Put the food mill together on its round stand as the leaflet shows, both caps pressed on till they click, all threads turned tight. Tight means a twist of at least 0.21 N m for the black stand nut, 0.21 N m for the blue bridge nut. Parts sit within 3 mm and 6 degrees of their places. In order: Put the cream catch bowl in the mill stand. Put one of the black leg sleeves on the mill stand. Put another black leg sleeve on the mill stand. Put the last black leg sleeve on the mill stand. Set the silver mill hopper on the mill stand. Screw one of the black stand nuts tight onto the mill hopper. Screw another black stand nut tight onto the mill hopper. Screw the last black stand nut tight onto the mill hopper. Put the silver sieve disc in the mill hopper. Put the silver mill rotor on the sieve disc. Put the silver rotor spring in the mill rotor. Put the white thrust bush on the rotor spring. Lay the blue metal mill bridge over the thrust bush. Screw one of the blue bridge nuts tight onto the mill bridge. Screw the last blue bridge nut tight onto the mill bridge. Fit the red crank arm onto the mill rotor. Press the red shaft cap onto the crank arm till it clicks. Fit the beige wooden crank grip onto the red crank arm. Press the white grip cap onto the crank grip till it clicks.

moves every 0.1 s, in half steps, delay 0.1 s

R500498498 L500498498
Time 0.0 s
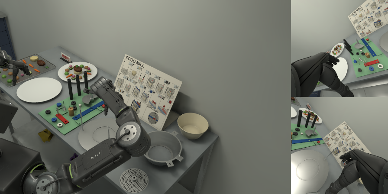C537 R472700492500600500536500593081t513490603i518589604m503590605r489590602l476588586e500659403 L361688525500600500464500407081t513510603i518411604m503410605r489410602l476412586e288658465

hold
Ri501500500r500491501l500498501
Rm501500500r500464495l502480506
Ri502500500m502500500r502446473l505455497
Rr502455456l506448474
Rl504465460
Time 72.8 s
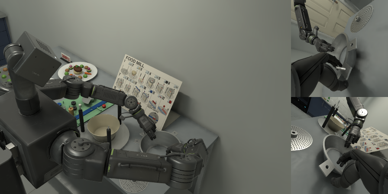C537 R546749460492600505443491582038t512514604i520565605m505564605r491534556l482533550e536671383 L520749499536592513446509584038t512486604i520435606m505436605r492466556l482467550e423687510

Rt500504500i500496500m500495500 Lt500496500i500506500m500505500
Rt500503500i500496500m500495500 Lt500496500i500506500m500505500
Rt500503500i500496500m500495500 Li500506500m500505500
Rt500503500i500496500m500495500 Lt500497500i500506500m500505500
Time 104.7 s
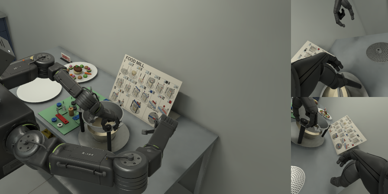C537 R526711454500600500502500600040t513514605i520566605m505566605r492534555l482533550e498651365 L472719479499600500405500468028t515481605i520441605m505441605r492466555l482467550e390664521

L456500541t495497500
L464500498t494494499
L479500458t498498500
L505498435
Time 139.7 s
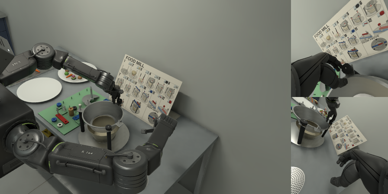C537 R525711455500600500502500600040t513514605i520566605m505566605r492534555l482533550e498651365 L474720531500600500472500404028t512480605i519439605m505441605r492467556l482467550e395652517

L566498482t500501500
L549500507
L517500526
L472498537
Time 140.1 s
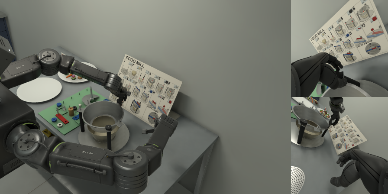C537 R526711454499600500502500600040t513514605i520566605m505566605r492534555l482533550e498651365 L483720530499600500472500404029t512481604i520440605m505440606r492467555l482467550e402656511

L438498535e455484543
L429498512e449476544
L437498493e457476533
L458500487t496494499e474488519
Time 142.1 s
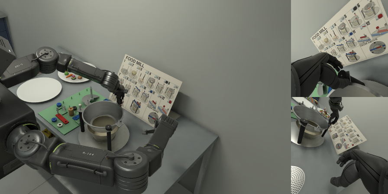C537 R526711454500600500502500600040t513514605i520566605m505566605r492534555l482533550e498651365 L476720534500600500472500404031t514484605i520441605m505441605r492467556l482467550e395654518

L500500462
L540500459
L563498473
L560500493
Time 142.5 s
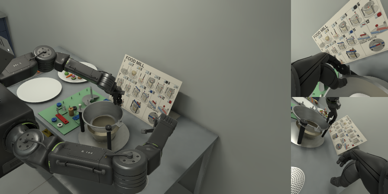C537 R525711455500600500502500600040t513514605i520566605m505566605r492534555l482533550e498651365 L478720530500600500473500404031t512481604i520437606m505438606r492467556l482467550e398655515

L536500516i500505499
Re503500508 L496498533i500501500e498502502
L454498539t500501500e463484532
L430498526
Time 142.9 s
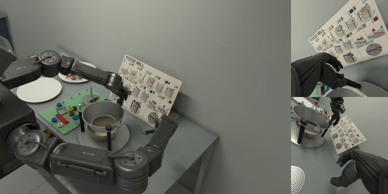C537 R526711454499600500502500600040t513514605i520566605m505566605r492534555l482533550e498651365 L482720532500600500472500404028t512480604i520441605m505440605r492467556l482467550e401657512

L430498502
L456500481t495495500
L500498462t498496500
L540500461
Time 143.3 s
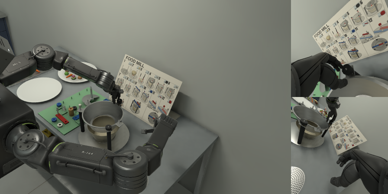C537 R525711455500600500502500600040t513514605i520566605m505566605r492534555l482533550e498651365 L473720532501600500472500404029t512482605i520441605m505441605r492467556l482467550e394653518

L565498472
L562500493
L536500516i500505499
L494500533i500501500
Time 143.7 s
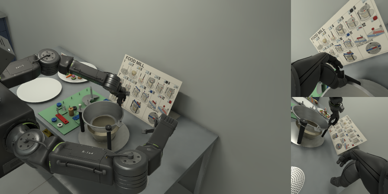C537 R526711454500600500502500600040t513514605i520566605m505566605r492534555l482533550e498651365 L483720530500600500472500404028t512481605i520441605m505440606r492467556l482467550e402657511

L452498538e464488534
L430498526
L432498502t499500500
L458498481t495495499
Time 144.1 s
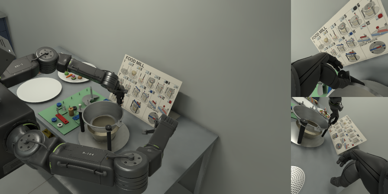C537 R526711454500600500502500600040t513514605i520566605m505566605r492534555l482533550e498651365 L476720534500600500472500404031t514484605i520441606m505441605r492467556l482467550e395654517

L500498462
L538498461t499499500
L564500475
L560500495t501500500
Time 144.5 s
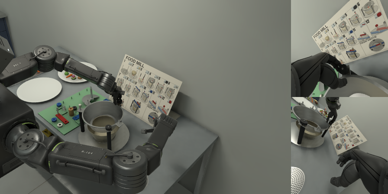C537 R525711455500600500502500600040t513514605i520566605m505566605r492534555l482533550e498651365 L478720530500600500473500404031t512481605i520437606m505438606r492467556l482467550e398655515

L536500516i500505499
L495498531i500501500
L452498538e464488534
L430498526
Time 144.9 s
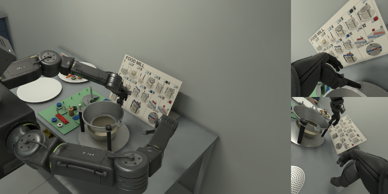C537 R526711454500600500502500600040t513514605i520566605m505566605r492534555l482533550e498651365 L481720532500600500472500404028t514481605i520441606m505440605r492467556l482467550e400657514

L432498502
L458500481t494495500
L500498464
L538500461t499499500
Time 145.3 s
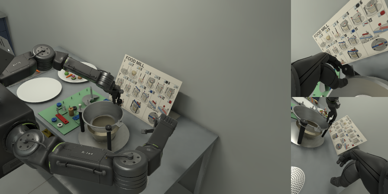C537 R525711455500600500502500600040t513514605i520566605m505566605r492534555l482533550e498651365 L474720532501600500472500404028t512481605i520440606m505441605r492467556l482467550e394654518

L564500475
L560500493
L536500516i500505499
L495498531i500501500
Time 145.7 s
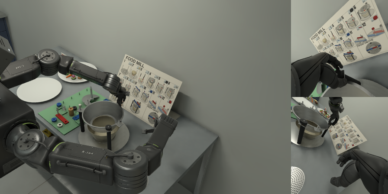C537 R526711455500600500502500600040t513514605i520566605m505566605r492534555l482533550e498651365 L482720529500600500472499404029t512481605i520440606m505439606r492467556l482467550e400656513

L454498537e465486532
L432498526e447480546
L432498504e452476540
L458500483t495495499
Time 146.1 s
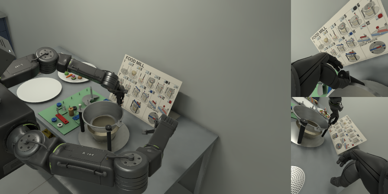C537 R526711454500600500502500600040t513514605i520566605m505566605r492534555l482533550e498651365 L477720533500600500472500404033t516486605i520440606m505441605r492467556l482467550e397655516

L500500466
L536500464t500499500
L560498475
L554498494i501504499
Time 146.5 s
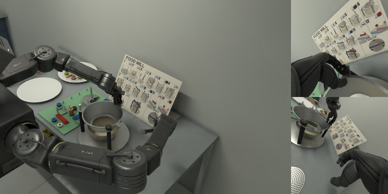C537 R526711455500600500502500600040t513514605i520566605m505566605r492534555l482533550e498651365 L478720530500600500473500404031t512481605i520437606m505439606r492467556l482467550e398655515

L532498515
L495500527
L457498533
L440498521i500499500
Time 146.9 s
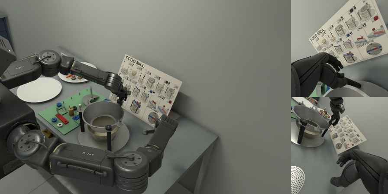C537 R526711454500600500502500600040t513514605i520566605m505566605r492534555l482533550e498651365 L481720532500600500472500404029t514482605i520441605m505441605r492467556l482467550e399657514

L440498503e458480535
L453498491t495496499
Lt498497499
L487498491
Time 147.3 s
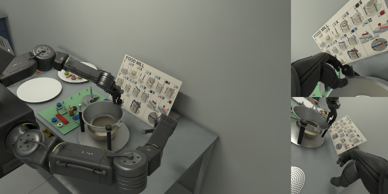C537 R525711455500600500502500600040t513514605i520566605m505566605r492534555l482533550e498651365 L473720532501600500472500404028t512481604i520440605m505441605r492467556l482467550e393654519

hold
hold
hold
L515500486
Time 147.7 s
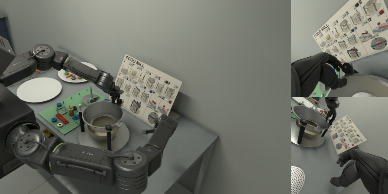C537 R526711454500600500502500600040t513514605i520566605m505566605r492534555l482533550e498651365 L473720532500600500472500404028t512480604i520440605m505441605r492467556l482467550e393653519

L533500474
L553500474
L561498485
L545498505i500506499
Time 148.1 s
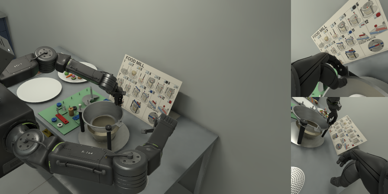C537 R525711455500600500502500600040t513514605i520566605m505566605r492534555l482533550e498651365 L479721530500600500473500404030t512480604i520439605m505437606r492467556l482467550e399656514

L515498523
L473498531i500501500
L445498530e460482537
L437498513e454480539
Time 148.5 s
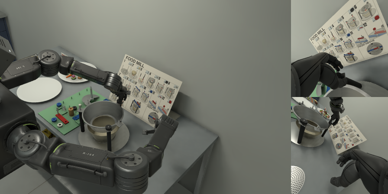C537 R526711454500600500502500600040t513514605i520566605m505566605r492534555l482533550e498651365 L480721533500600500472500404030t515483605i520441605m505441605r492467556l482467550e398656515

L447498496e467484528
L482500480e496494502
L517498474
L530498482
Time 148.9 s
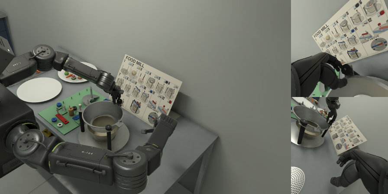C537 R525711455500600500502500600040t513514605i520566605m505566605r492534555l482533550e498651365 L475721532501600500472500404028t512481604i520440605m505441605r492467556l482467550e395654517

L524498497
hold
hold
L494498503
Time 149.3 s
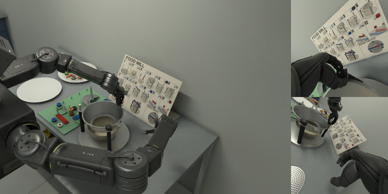C537 R526711454500600500502500600040t513514605i520566605m505566605r492534555l482533550e498651365 L479721531500600500472500404028t512481604i520441605m505441605r492467556l482467550e398655515

hold
hold
hold
Lt500496500i500505500m500505500
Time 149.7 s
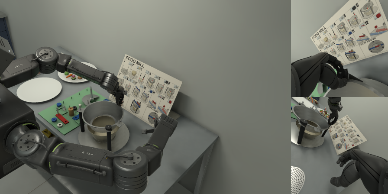C537 R526711455500600500502500600040t513514605i520566605m505566605r492534555l482533550e498651365 L478721531500600500472500404028t512481604i520441605m505441605r492467556l482467550e398655515

hold
Lt500499500i500505500m500505500
Lt501496500i499502500m500502499
Lt502487497i499506498m500506497r500499498l501499499
Lt502478493i498509497m500510496r500500497l501500498
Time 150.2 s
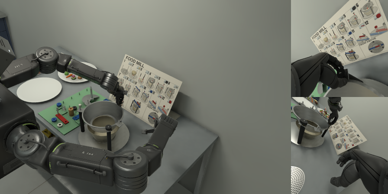C537 R526711455500600500502500600040t513514605i520566605m505566605r492534555l482533550e498651365 L478720531500600500472500404023t512479605i520444606m505444605r492467555l482467550e398655515

L496498498500508500500t502476491i498511496m500511495
L496498500500524500500t503476491i498512496m499512495r500500498l501500498
L498498500500538500500t503477492r500500498l501500498
L498498500500546500500r500500498
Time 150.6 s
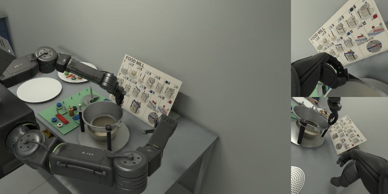C537 R526711455500600500502500600040t513514605i520566605m505566605r492534555l482533550e498651365 L478721531500600500463500407021t513478604i520444605m505445605r492466552l483467547e396655517

L498498500500548498500t502479493m500510496r500500498l500500498
L498498498500550498500t500481494i499510497m501508497r500500498l500500498
L498498498500548498500t500479493i499512497m501509497r500500498e474494519
L498498498500546500500t500476491i499513496m500510496r499500498l500500498
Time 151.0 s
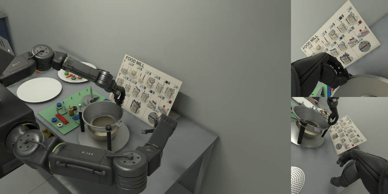C537 R526711455500600500502500600040t513514605i520566605m505566605r492534555l482533550e498651365 L478721531500600500440500420021t514478604i520444605m505446605r492467550l483467545e391655521

L498498498500544500500t499477492l500499499
L498498498500542500500r500499499l500499499
L498498498500542498500r500499499
L498498498500540498500
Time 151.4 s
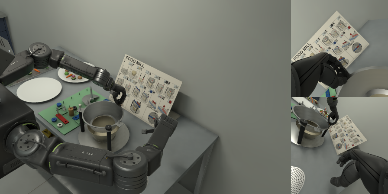C537 R526711455500600500502500600040t513514605i520566605m505566605r492534555l482533550e498651365 L478721532500600500422500437020t514478604i520445605m504446605r492466548l482466544e387654523

L498498498500540498500
L498498498500540500500
L498498498500542500500
L498498498500542500500t498477491r500499499l500499499
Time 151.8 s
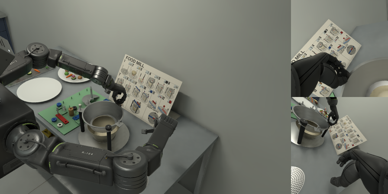C537 R526711455500600500502500600040t513514605i520566605m505566605r492534555l482533550e498651365 L478721532500600500411500455020t514478604i520445605m504446605r492466548l482466544e384656525

L498498496500542498500
L498498496500542498500
L498498496500542498500t496477492m501508497r499499500e496514504
L498498496500542500500
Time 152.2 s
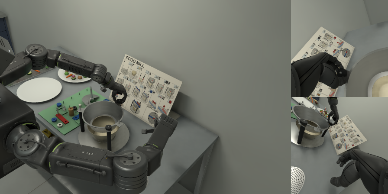C537 R526711455500600500502500600040t513514605i520566605m505566605r492534555l482533550e498651365 L478721532500600500403500477020t515478604i520444605m504447605r492465547l482465543e382658526

L498498496500542500500
L498498496500540500500
L495498494500536500500
L495498494500530500500
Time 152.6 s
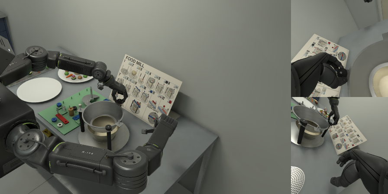C537 R526711455500600500502500600040t513514605i520566605m505566605r492534555l482533550e498651365 L478721532500600500400500498020t514478604i520444605m505447605r491465547l482465543e382661526

L495498494500522500500
L495498494498518500500
L495498494500516500500t495477492
L495498492500516500500
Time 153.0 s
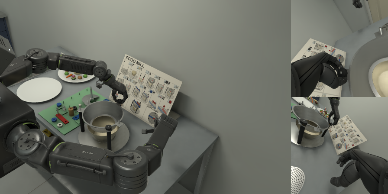C537 R526711455500600500502500600040t513514605i520566605m505566605r492534555l482533550e498651365 L478721532500600500400500509020t514478604i520444605m505447605r491465547l482465543e382663526

L495498492500516500500
L495498492498514500500
L495498492498514500500
L495498492500516500500
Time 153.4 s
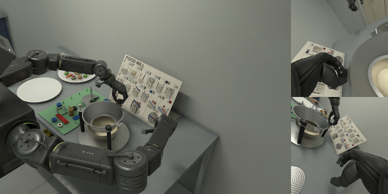C537 R526711455500600500502500600040t513514605i520566605m505566605r492534555l482533550e498651365 L478721532501600500401501516020t514478604i520444605m505447605r491465547l482465543e383665526

L495498492500516500500
L495498492500516500500
L495498492498516500500t494477491m500506497
L495498492500516502500
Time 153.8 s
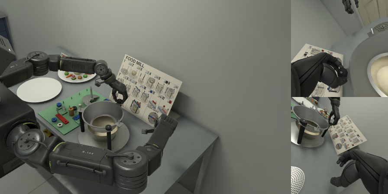C537 R526711455500600500502500600040t513514605i520566605m505566605r492534555l482533550e498651365 L479721532501600500403501524020t514478604i520444605m505447605r491465547l482465543e383666525

L495498492500516502500
L495498492500516502500
L495498492500516500500
L495498492498516500500
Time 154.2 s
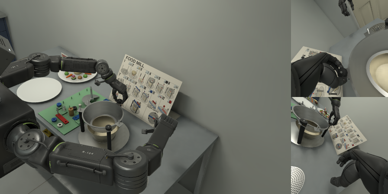C537 R526711455500600500502500600040t513514605i520566605m505566605r492534555l482533550e498651365 L479721532500600500405500531020t514477604i520443605m505447605r491465547l482465543e385667524

Lt493477491
L495498492500510500500
L495498492500506500500
hold
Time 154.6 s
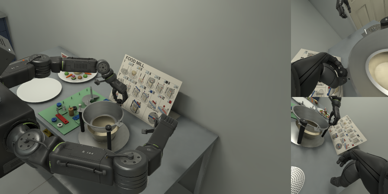C537 R526711455500600500502500600040t513514605i520566605m505566605r492534555l482533550e498651365 L479721532501600500406501535020t514478604i520443605m505447605r491465547l482465543e386668524

hold
L496498496500500500500
Lt492477491m501505498
hold
L496498496
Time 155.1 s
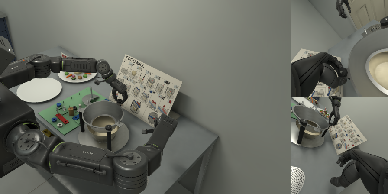C537 R526711455500600500502500600040t513514605i520566605m505566605r492534555l482533550e498651365 L479721532501600500406501535020t513477604i520443605m505447605r491465547l482465543e385668524

L496498498500500500500
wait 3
Lt494479492
Lt496489497i499507498m500502499
Lt500501500i500499500m500499500
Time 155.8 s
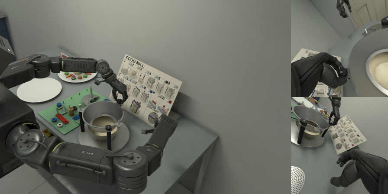C537 R526711455500600500502500600040t513514605i520566605m505566605r492534555l482533550e498651365 L479721532501600500406501534020t513478604i520443605m505447605r491465547l482465543e385668524

hold
Lt500501500i500498500m500498500
Lt499501500i500498500m500498500
Lt499503500i500497500m500496500
Lt499507500i500494500m500490500r500501503l500502502
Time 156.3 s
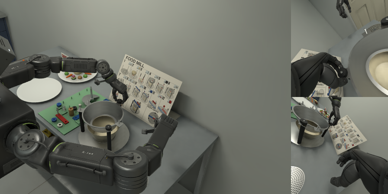C537 R526711454500600500502500600040t513514605i520566605m505566605r492534555l482533550e498651365 L479721532501600500406501535026t513480605i520440606m505445605r491465547l482465543e386668524

Li500496500m500489500l500502504
Lt500503500m500493500r501502504l500501503
Lm500498500r500501505l500499504
L496490496m500501500l501500504
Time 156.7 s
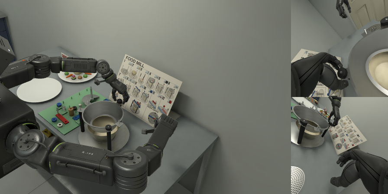C537 R526711454500600500502500600040t513514605i520566605m505566605r492534555l482533550e498651365 L479721532501600500406501535039t513486605i520436606m505434605r492466551l482467546e386668524

L495478494500502502500
L495470492500504502500r500500502
L495466494
L496474496
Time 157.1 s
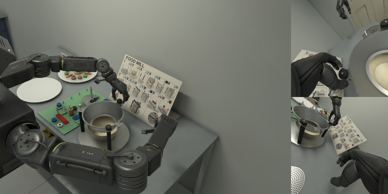C537 R526711455500600500502500600040t513514605i520566605m505566605r492534555l482533550e498651365 L479718532501600500407500535038t513485604i520436606m505435605r491467555l482467549e386667524

hold
hold
hold
hold
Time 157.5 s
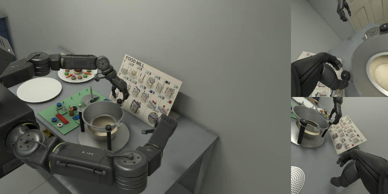C537 R526711455500600500502500600040t513514605i520566605m505566605r492534555l482533550e498651365 L478715531500600500407500536038t513485604i520436606m505435605r491467555l482467550e385666524

L490490501
L480482504500498500500
L455480515500494500500
L428484524500490500500
L396496538500486500500e398488546
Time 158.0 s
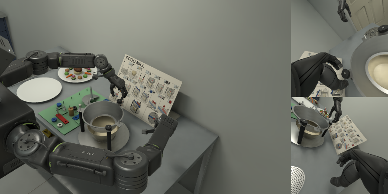C537 R526711454500600500502500600040t513514605i520566605m505566605r492534555l482533550e498651365 L473713533500600500406500534038t513485604i520436606m505435605r491467555l482467550e380664527

L371510549498482500500e372492545
L351524555498478500500
L344538558498474500500
L341550556500474500500
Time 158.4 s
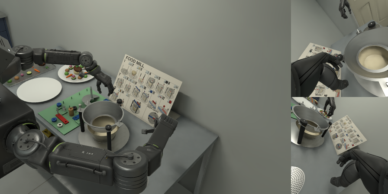C537 R526711455500600500502500600040t513514605i520566605m505566605r492534555l482533550e498651365 L452716542500600500403501523038t513485604i520436606m505435605r491467555l482467550e357664534

L343560556500472500500
L347572556500472502500e368516493
L355580553498472502500e388520487
L368590547498476502500e407522482
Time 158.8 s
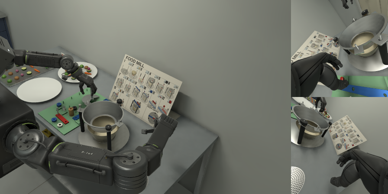C537 R525711455500600500502500600040t513514605i520566605m505566605r492534555l482533550e498651365 L428726551501600500400501508038t513485604i520436606m505436605r491467555l482467550e335666534

L386598539498478500500e428526482
L411598530500482500500
L436594521500484500500
L461578512
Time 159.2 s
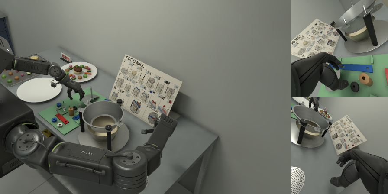C537 R525711455500600500502500600040t513514605i520566605m505566605r492534555l482533550e498651365 L412742557501600499400501496038t513485604i520436606m505436605r491467555l482467550e325671531

L481562506502492502500
L492542501
L496528498
L498516498500500500500
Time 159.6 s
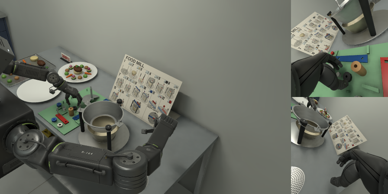C537 R526711455500600500502500600040t513514605i520566605m505566605r492534555l482533550e498651365 L410750558500600500400500493038t513485604i520436606m505436605r491467555l482467550e326674531

hold
L498504498
hold
hold
